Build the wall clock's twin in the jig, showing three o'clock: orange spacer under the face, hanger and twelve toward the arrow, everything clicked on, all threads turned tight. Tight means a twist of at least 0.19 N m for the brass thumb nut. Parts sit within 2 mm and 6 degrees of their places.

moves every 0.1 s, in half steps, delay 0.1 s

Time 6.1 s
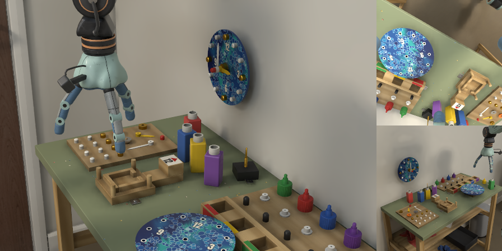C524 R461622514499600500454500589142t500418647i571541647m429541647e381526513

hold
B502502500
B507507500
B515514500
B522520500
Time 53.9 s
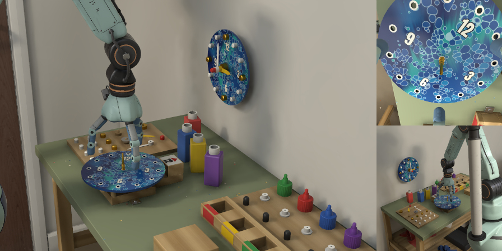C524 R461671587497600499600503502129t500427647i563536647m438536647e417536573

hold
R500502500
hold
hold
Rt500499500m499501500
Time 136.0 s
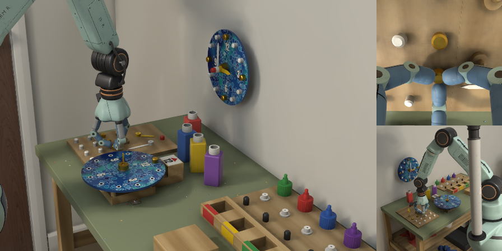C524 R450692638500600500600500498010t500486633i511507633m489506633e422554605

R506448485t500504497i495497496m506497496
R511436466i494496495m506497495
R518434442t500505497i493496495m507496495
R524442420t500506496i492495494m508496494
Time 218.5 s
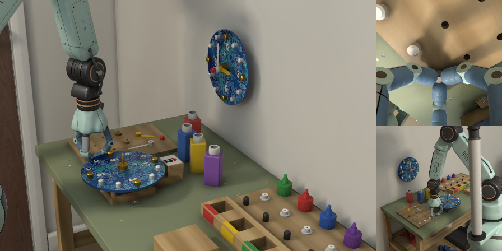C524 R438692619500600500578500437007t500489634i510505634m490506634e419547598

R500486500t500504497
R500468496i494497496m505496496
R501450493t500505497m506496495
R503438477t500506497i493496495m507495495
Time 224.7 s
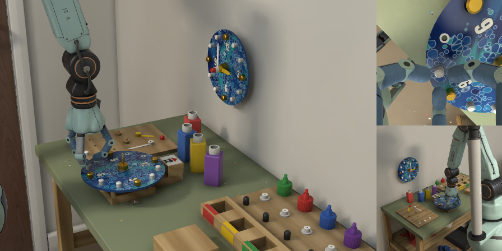C524 R440678588500600500578500437022t500481633i517510633m484509633e412534576

R489480566
R484488585
R480496599
R480504603
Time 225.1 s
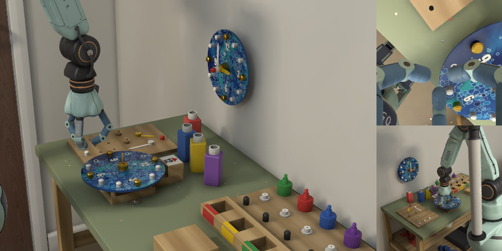C524 R437673604500600499578499437022t500481633i517510633m484509633e407532579

R481516600
R481524591
R485534571
R490542547
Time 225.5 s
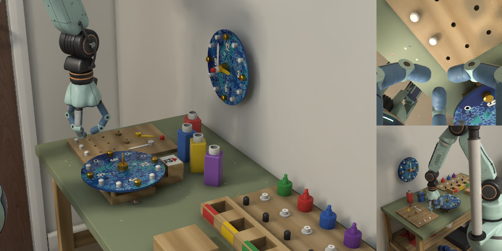C524 R433677624500600499578499437022t500481633i517510633m484509633e408537591

R497542523
R498534505
R500520500
hold
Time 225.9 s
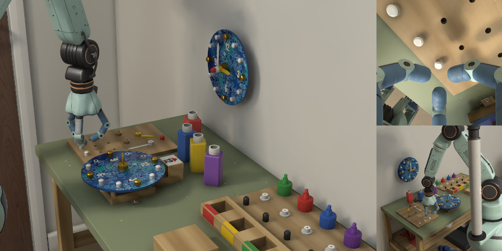C524 R432685629500600499578500437022t500481633i517510633m484509633e412543599

hold
hold
R499508498
R500518496
R501526497
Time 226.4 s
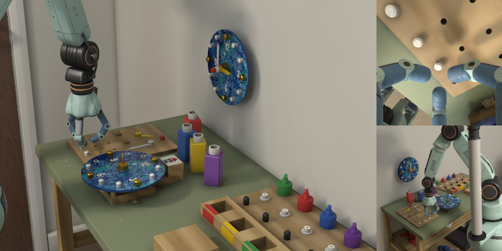C524 R433685629500600500578500437022t500481633i517510633m484509633e413544599

R500530500
R500526500
R500518500
R499510498
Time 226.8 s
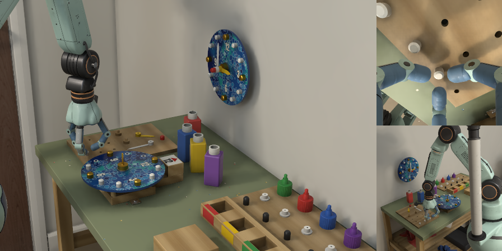C524 R433691628500600500578500437022t500481633i517510633m484509633e416547603

hold
R500500500
Rt500506500i495497500m505497500
hold
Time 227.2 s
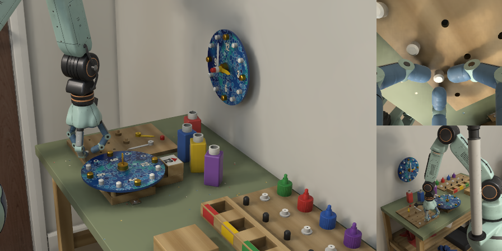C524 R433693628500600500578500437022t500481633i517510633m484509633e416548603

Rt500505500i495497500m505497500
Rt500505500i495497500m505497500
Rt500504500i495497500m505497500
Rt500500499i499500499m505497499
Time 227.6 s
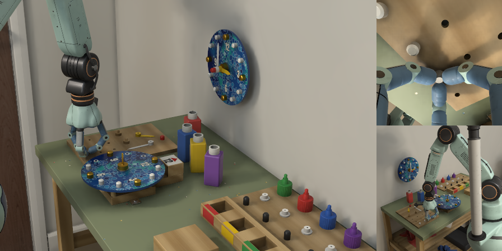C524 R433693628500600500578500437008t500488633i511506634m490506633e416548603

Rt500502498i497498497m503499498
Rt500504497i494496495m505497495
R500500500
R500490500
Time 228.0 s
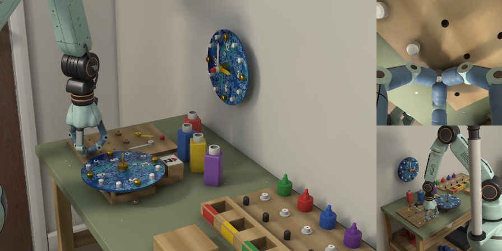C524 R433693628500600500578500437006t500488633i510506633m491505632e416548603

R500478500t500505497i493496496
R502458495m506497496
R506442485t500506496i492495495m506496495
R514432467t500507496i492495494m507496495
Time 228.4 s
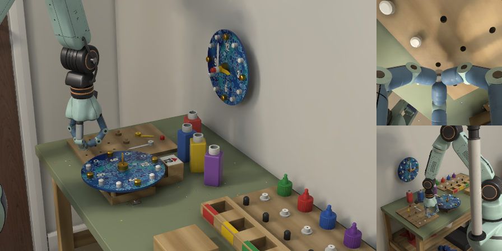C524 R433686627500600500578500437006t500488633i510506633m491505632e414545600

R521430447t500507495i491494493m508495494
R526440428t500508495
R531454416t500508494i490493492m509494493
R533472417t500509494i489493491m510494492
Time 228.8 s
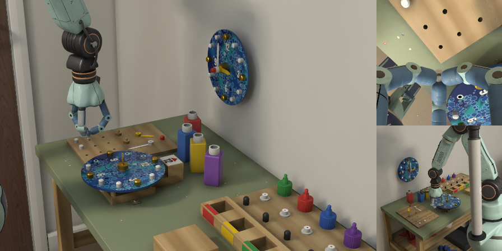C524 R437672615500600501578500437006t500488633i510506633m491505632e408535586

R530486423
R524502441
R516514459
R509524479
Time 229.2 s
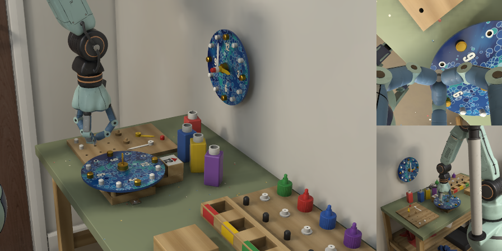C524 R443670600500600501578501437006t500488633i510506633m491505632e407531577

R503526494
R500518500
hold
hold
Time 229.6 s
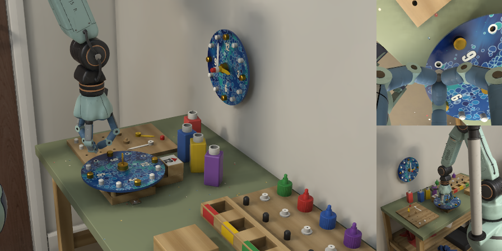C524 R443674598500600500578500437006t500488633i510506633m491505632e411534578

hold
R499508498t500514489i483489484m516490486
R498518497t500515489
R498522497t500515488i482488483m517490485
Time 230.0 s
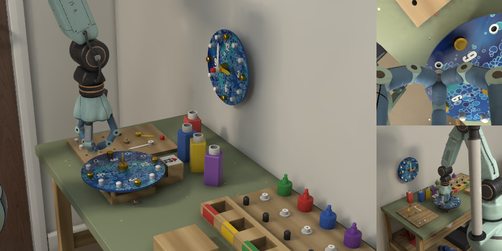C524 R443675598500600500578500437006t500488633i510506633m491505632e411534579

R500520500i481488482m518489484
R500514500t500516487m518489483
R501508502i480487481
R500506500t500517486i480487480m519488482
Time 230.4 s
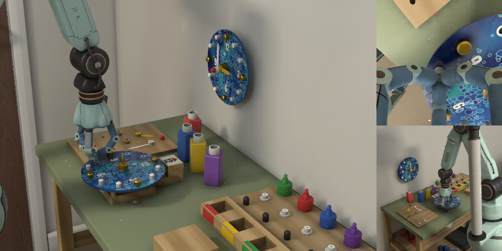C524 R443679598500600500578500437006t500488633i510506633m491505633e414536581

R497504499
R499504498t500518485i479486478m520488480
R501502497
R502502499t500519484i478486477m521487479
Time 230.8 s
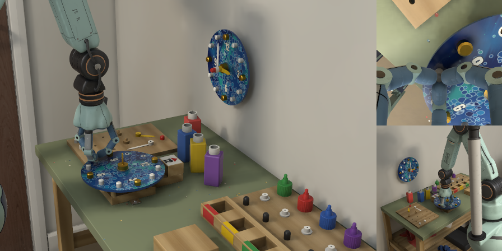C524 R443680598500600500578500437006t500488633i510506633m491505633e415537581

R502502499i477485476m521487478
R506504499t500520483m522486478
R507506496i476485475m522486477
R507514496t500520482i476485474m523486476
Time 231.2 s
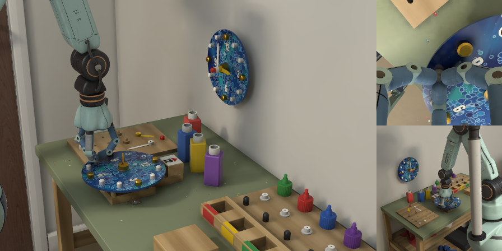C524 R443681598500600500578500437006t500488633i510506633m491505633e416537581

R507524496
R507530496t500521482i474485472m525486473
R507534496
R505534497
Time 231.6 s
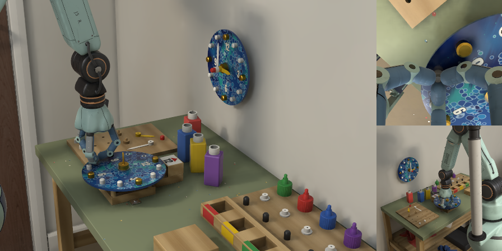C524 R444681597500600500578500437007t500487632i510505632m491504631e417538582

R505530497
R503516498t500524484i472485473m526486474
R503500501t500524483i472485472m527486473
R499494503t500525481i472485470m527486471
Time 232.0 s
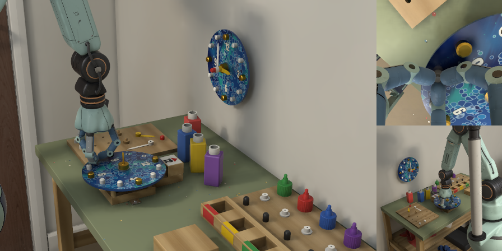C524 R444681597500600500578500437007t500487632i510505632m491504631e417538581

R498492504t500525479i471484467m528485468
Rt500524478i471483464m528484465
R498496501
Rt500524477i471482463m529483463
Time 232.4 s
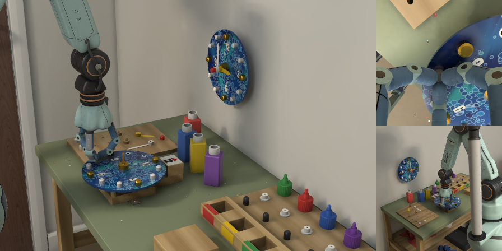C524 R443680598500600500578500437006t500489633i510506633m491505633e415537581

hold
hold
R498502501
R498504504t500519484i475485474m524486474
R498504504t500507495i490494493m510494493
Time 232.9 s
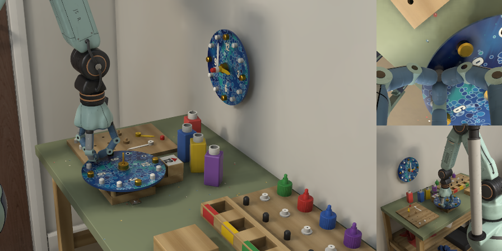C524 R443680598500600500578500437006t500489633i510506633m491505633e415537581

Rt500499500i501500500m499500500
Rt500496500i503501500m497502500
Rt500494500i505503500m495503500
Rt500492500i507504500m492504500
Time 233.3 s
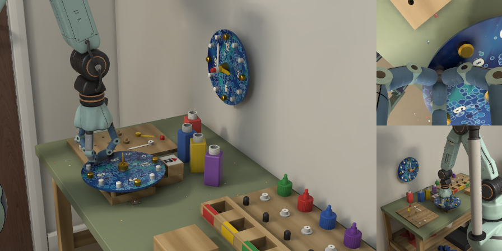C524 R443681598500600500578500437008t500488633i510506633m490506633e416537582

Rt500495500m494503500
Rt500498499i503501499
hold
hold
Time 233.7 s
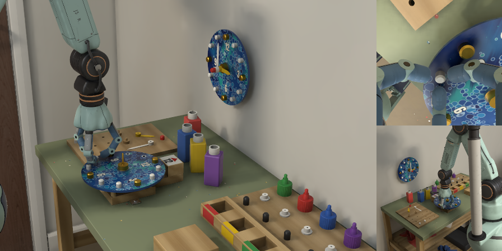C524 R443681598500600500578500437022t500481633i516510633m484510633e416537582

R500498500
R500486500
R499474503m501500499
R490470519
R483472539
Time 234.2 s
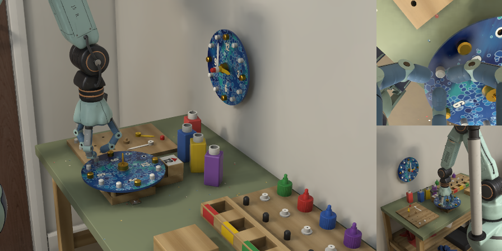C524 R443677599500600500578500437023t500481632i517510632m483510633e413535580

R475478565
R468486585
R461496598
R459506599
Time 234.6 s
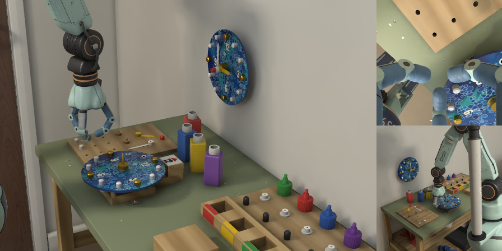C524 R437673614500600499578499437022t500481632i517510632m484510632e408534584

R460516596
R463524590
R470534570
R480542546
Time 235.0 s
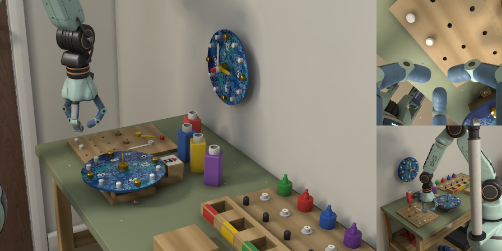C524 R429677634500600499578499437022t500481632i517510632m484510632e407538595

R491540521
R499534507
R500520500
hold
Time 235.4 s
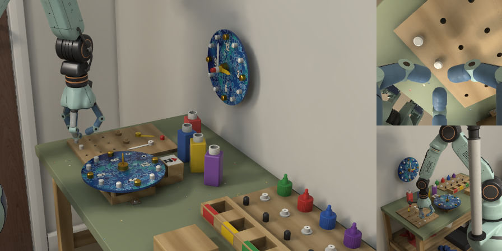C524 R428685639500600499578500437022t500481632i517510632m484510632e409544603

hold
hold
R499510498
R499520498
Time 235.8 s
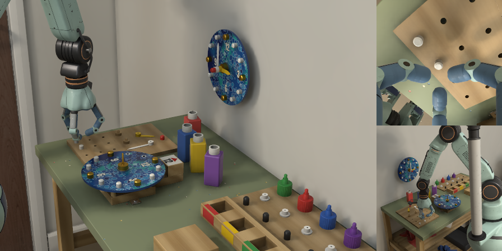C524 R428685638500600500578500437022t500481632i517510632m484510632e409545604

R499528498
R500530500
R500526500
R500518500
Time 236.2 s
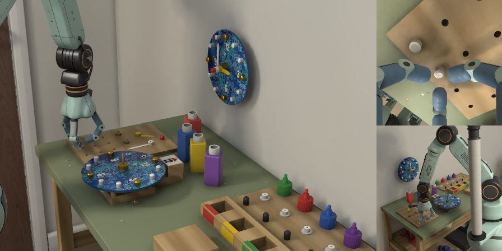C524 R427691638500600500578500437022t500481632i517510632m484510632e412548607

R500510500
hold
hold
Rt500505500i496498500m504497500
hold
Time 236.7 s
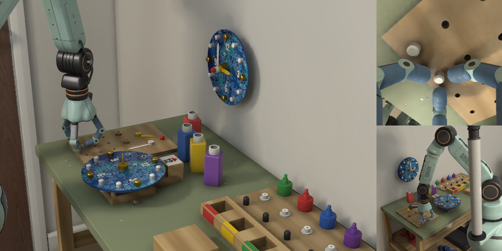C524 R427693638500600500578500437022t500481632i517510632m484510632e412550609

Rt500504500i496498500
Rt500504500i496498500m504498500
Rt500504500i496498500m504498500
Rt500504500i496497500m504498500
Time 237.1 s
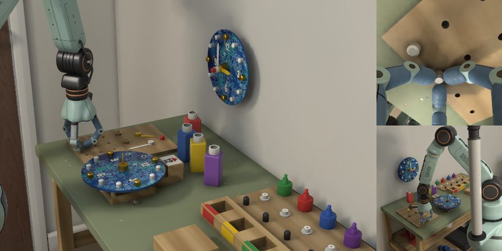C524 R427693638500600500578500437010t500487632i512507633m489507632e412550608

Rt500499500i496497500m504497500
Rt500501499i498499498m502499498
R499500498t500503497i495498496m504498496
R499490498i496498496
